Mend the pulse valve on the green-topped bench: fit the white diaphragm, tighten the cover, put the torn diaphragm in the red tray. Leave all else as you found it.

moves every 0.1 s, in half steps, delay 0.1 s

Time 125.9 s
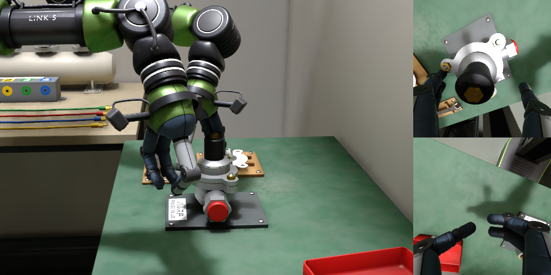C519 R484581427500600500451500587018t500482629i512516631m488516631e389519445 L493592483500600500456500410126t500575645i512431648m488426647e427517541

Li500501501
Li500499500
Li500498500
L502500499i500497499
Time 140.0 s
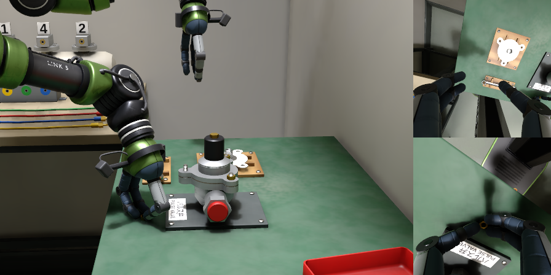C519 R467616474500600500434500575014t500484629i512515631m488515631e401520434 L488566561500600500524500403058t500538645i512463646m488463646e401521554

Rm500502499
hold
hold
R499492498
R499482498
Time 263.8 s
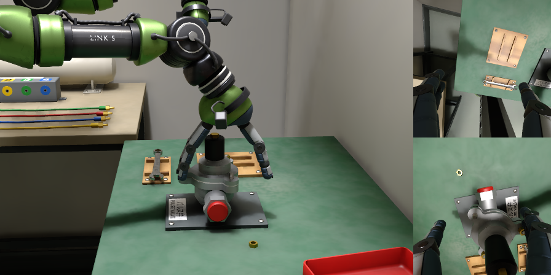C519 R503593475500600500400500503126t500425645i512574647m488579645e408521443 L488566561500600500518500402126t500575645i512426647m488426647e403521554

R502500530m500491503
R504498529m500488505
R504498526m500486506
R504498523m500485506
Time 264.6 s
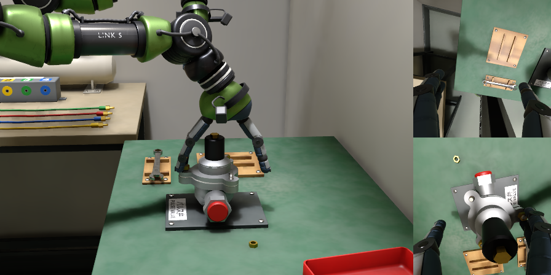C519 R503593483499600500400499503126t500425645i512582643m488570648e411521444 L488566561500600500518500402126t500575645i512426647m488426647e403521554

R502498527i500487505m500501500
R486498515i500486506m500508498
R470500499i500487505m500509497
R468500472i500490504
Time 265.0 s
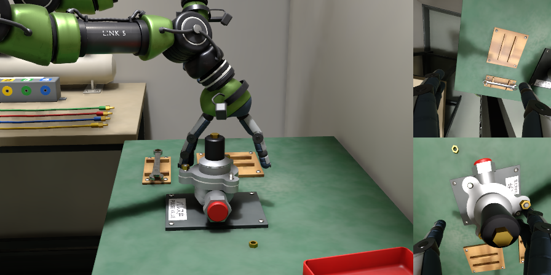C519 R503593487500600500400500504126t500425645i512574646m488569648e411521444 L489566561500600499518499402126t500575645i512426647m488426647e403521554

R477502449
R488502428i500496501
R501502425
R515500444i500498500
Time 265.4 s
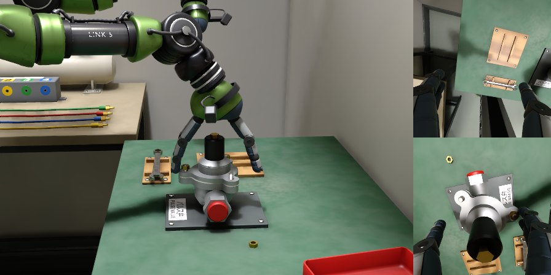C519 R499593479500600500400500504126t500425645i512569648m488574647e405521442 L488566561500600499518499402126t500575645i512426647m488426647e403521554

R525498471i500505498
R521498497i500506498
R513498512i500506499
R503500521i500503499
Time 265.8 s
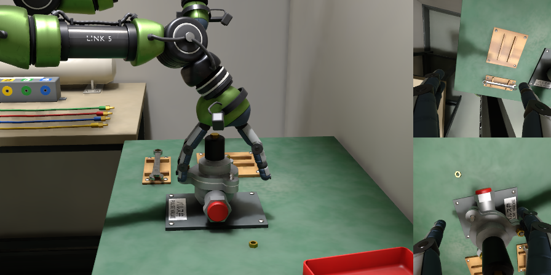C519 R503593474500600500400500504126t500425645i512572647m488576645e407521443 L489566561500600499518499402126t500575645i512426647m488426647e403521554

R500500524m500496502
R500500527
R501500528m500493503
R504498529m500490504
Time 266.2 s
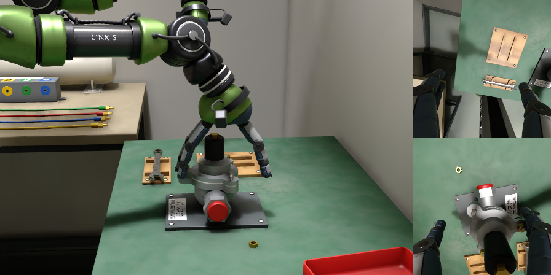C519 R503593477499600500400499503126t500425645i512574647m488581643e408521443 L488566561500600500518500402126t500575645i512426647m488426647e403521554

R505498527m500487506
R504500526m500486506
R503500524m500486506
R501502526i500497502m500488505
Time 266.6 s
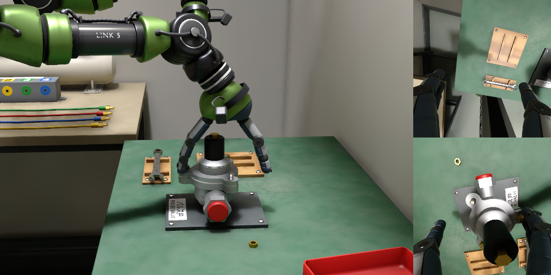C519 R503593481499600500400499503126t500425645i512578645m488577646e410521444 L488566561500600499518499402126t500575645i512426647m488426647e403521554

R504500529i500494503m500488504
R504500529i500490505
R501498526i500487506m500502499
R486500515i500486506m500507497
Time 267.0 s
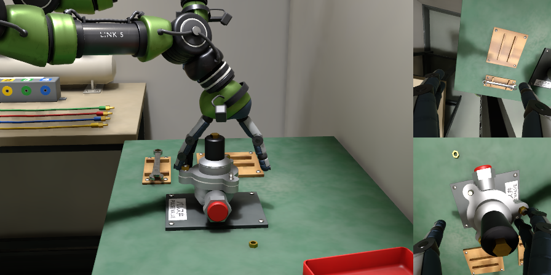C519 R503593485500600500400500503126t500425645i512581643m488565650e412521445 L488566561500600499518499402126t500575645i512426647m488426647e403521554

R470500499i500487505m500508497
R468502472i500489504m500506498
R477500449
R488502428i500495501
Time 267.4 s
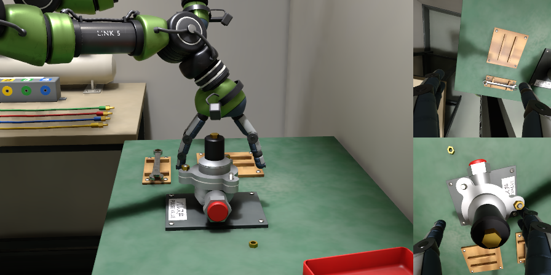C519 R500592485500600500400500505126t500425645i512572648m488573647e408521443 L489566561500600499518499402126t500575645i512426647m488426647e403521554

R499502426
R515502444i500497501
R525498471i500505498
R523498496i500507498
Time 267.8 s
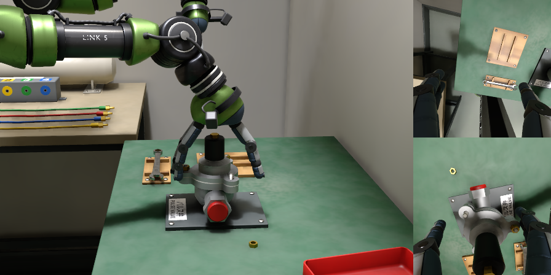C519 R501593474500600500400500504126t500425645i512567649m488575646e405521442 L488566561500600499518499402126t500575645i512426647m488426647e403521554

R513498512
R503498521m500497501
R500500524m500495502
R500500527m500493502
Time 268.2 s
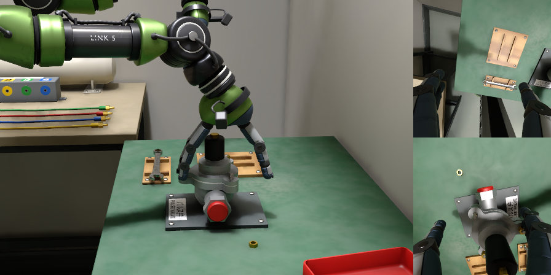C519 R503593475500600500400500503126t500425645i512573647m488579645e408521443 L488566561500600499518499402126t500575645i512426647m488426647e403521554

R502500530m500492503
R504498529m500489504
R505498527m500486506
R504500526m500485506
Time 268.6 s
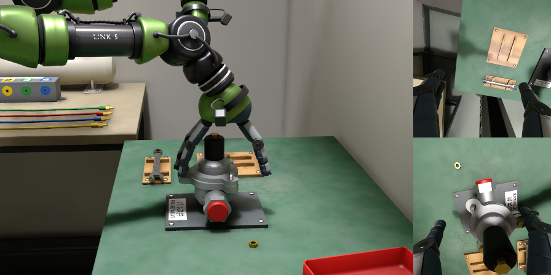C519 R503593479500600500400500503126t500425645i512574647m488581643e409521443 L488566561500600499518499402126t500575645i512426647m488426647e403521554

R503500524m500485506
R501502526m500487505
R502500527i500494502
R504500529i500491504
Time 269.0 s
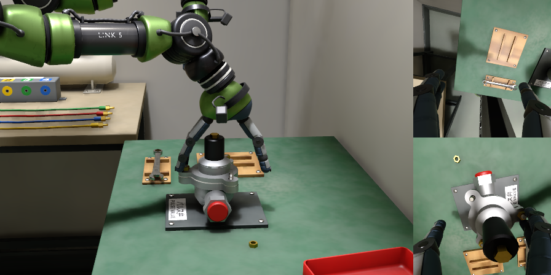C519 R503593483499600500400499503126t500425645i512582643m488570648e411521444 L488566561500600500518500402126t500575645i512426647m488426647e403521554

R501498526i500488505m500502499
R488500516i500486506m500507498
R471500504i500486505m500508497
R470502497m500506498
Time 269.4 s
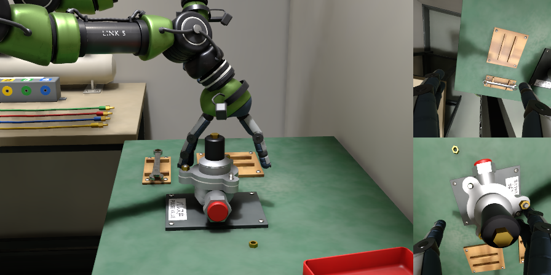C519 R503593487500600500400500504126t500425645i512575646m488570648e411521444 L489566561500600499518499402126t500575645i512426647m488426647e403521554

R480500496
hold
R496500498i500499501
Ri500501500
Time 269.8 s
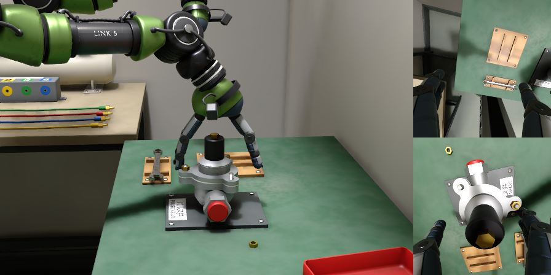C519 R500593487500600500400500504126t500425645i512568648m488573647e409521443 L488566561500600499518499402126t500575645i512426647m488426647e403521554

Ri500502500
R495500485i500503499
R494500463i500503499
R494500441i500503499
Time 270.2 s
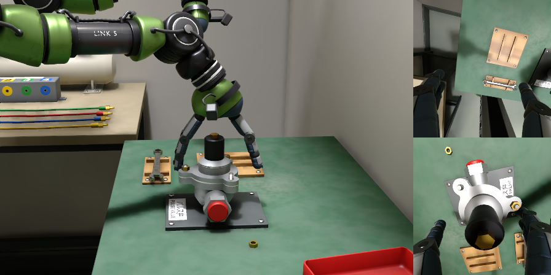C519 R500593485500600500400500504126t500425645i512572648m488574647e408521443 L489566561500600499518499402126t500575645i512426647m488426647e403521554

R498498428
R507498435
R521498458
R525498486
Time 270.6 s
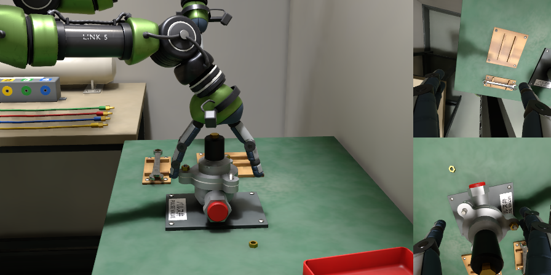C519 R500593474500600500400500504126t500425645i512574647m488574647e405521442 L488566561500600499518499402126t500575645i512426647m488426647e403521554

R519500507
R509498519
R501500523m500497501
R501500526m500495502
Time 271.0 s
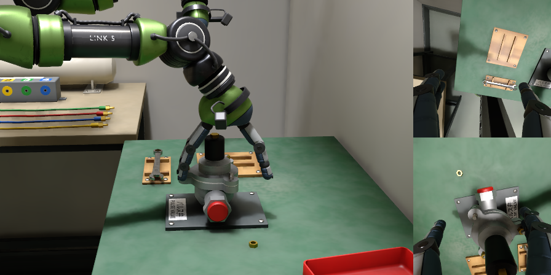C519 R503593475500600500400500503126t500425645i512574647m488578645e407521443 L489566561500600499518499402126t500575645i512426647m488426647e403521554

R501500528m500494503
R502500530m500491504
R504498529m500488505
R504498526m500486506
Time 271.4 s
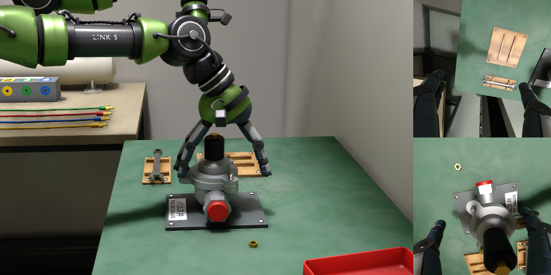C519 R503593479500600500400500503126t500425645i512574647m488582643e409521443 L488566561500600500518500402126t500575645i512426647m488426647e403521554

R503500524m500485506
R501502526m500486505
R502502527m500487504
R502500530i500493503
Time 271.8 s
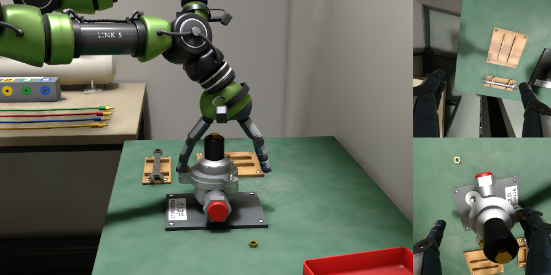C519 R503593482499600500400499503126t500425645i512580644m488574647e411521444 L488566561500600500518500402126t500575645i512426647m488426647e403521554

R504498529i500490504
R496498522i500487505m500505499
R478500508i500487505m500508498
R468502488i500489504m500508497
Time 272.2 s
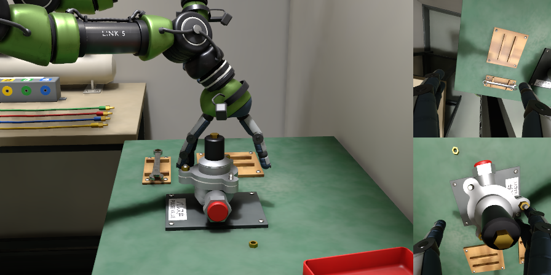C519 R503592487500600500400500504126t500425645i512576645m488567649e412521445 L489566561500600499518499402126t500575645i512426647m488426647e403521554

R470502462i500491503m500505498
R482500439
R491502423i500495502
R508502432
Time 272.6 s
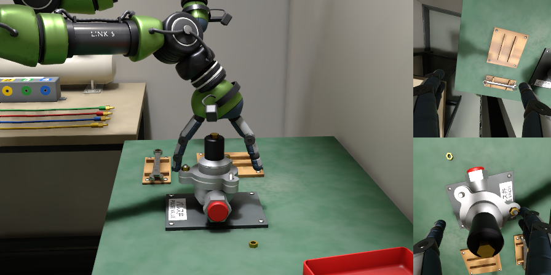C519 R499592481500600500400500504126t500425645i512570648m488574647e406521442 L488566561500600499518499402126t500575645i512426647m488426647e403521554

R521500458i500502500
R527498485i500505498
R518498506i500506498
R507498518
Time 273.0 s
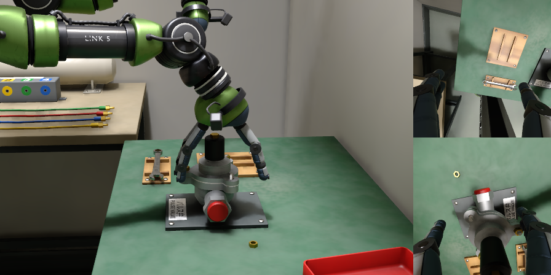C519 R503593474500600500400500504126t500425645i512571648m488576646e407521443 L489566561500600499518499402126t500575645i512426647m488426647e403521554

R501500523m500497501
R500500524m500495502
R501500528m500494503
R502500530m500491504
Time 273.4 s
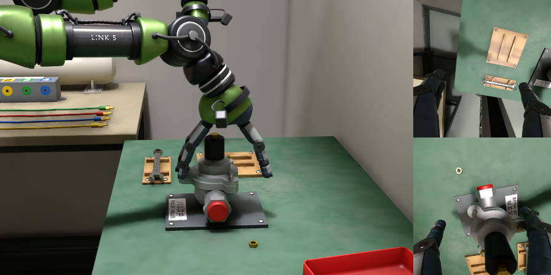C519 R503593476500600500400500503126t500425645i512574647m488581643e408521443 L488566561500600500518500402126t500575645i512426647m488426647e403521554

R504498529m500488505
R504500526m500486506
R503500524m500485506
R501502526m500486506
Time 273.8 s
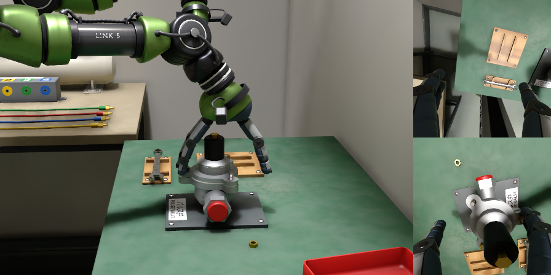C519 R503592481499600500400499503126t500425645i512577645m488578645e410521444 L488566561500600499518499402126t500575645i512426647m488426647e403521554

R501502526i500495502m500487505
R502500527i500492503
R502498527i500489505m500497501
R494498521i500487505m500506497
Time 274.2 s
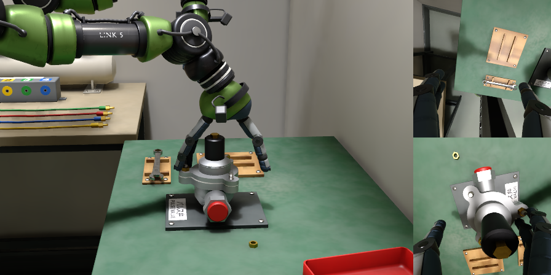C519 R503593485499600500400499503126t500425645i512582643m488565650e412521445 L488566561500600499518499402126t500575645i512426647m488426647e403521554

R477500510i500486506m500508497
R468500488i500488504m500507497
R472500461i500491503
R483500438m500502499
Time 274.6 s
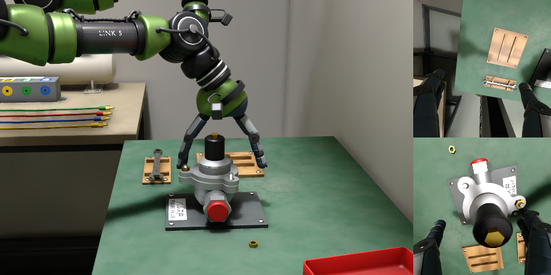C519 R501592486500600500400500504126t500425645i512571648m488572647e409521443 L489566561500600499518499402126t500575645i512426647m488426647e403521554

R491504423i500495502
R508502432i500495502
R521500458i500503499
R527498485i500506498
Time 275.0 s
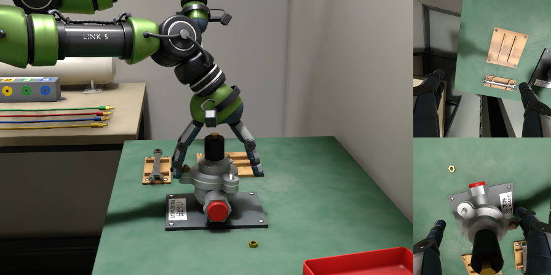C519 R500593475500600500400500504126t500425645i512567649m488574646e405521442 L488566561500600499518499402126t500575645i512426647m488426647e403521554

R518500506i500506498
R507500518
R500500524i500502499
R500500527m500495502
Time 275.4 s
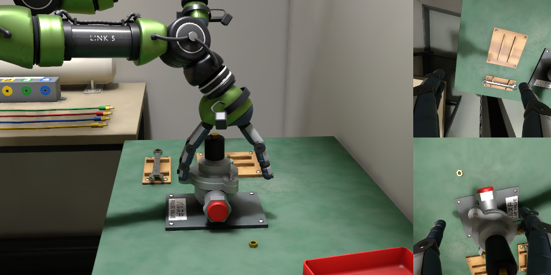C519 R503593475500600500400500503126t500425645i512573647m488578645e407521443 L489566561500600499518499402126t500575645i512426647m488426647e403521554

R501500528m500493503
R502500527m500491505
R505498527m500488506
R504498526m500485507
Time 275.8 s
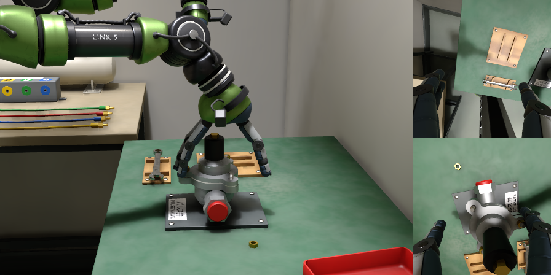C519 R503593479500600500400500503126t500425645i512574646m488582643e409521443 L488566561500600499518499402126t500575645i512426647m488426647e403521554

R501500523m500485506
R500502524i500498501m500485505
R501502528i500497502
R503500531i500495502m500487504
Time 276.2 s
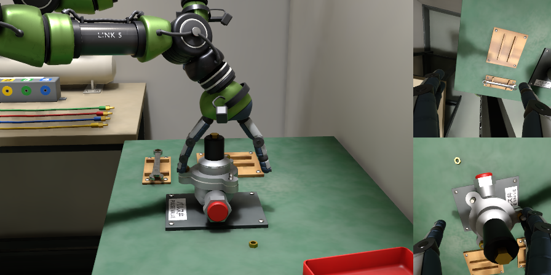C519 R503593482499600500400499502126t500425645i512580644m488574647e411521444 L488566561500600500518500402126t500575645i512426647m488426647e403521554

R504500529i500491504
R496498522i500488505m500503499
R477500510i500487505m500508497
R469500498i500489504m500509497
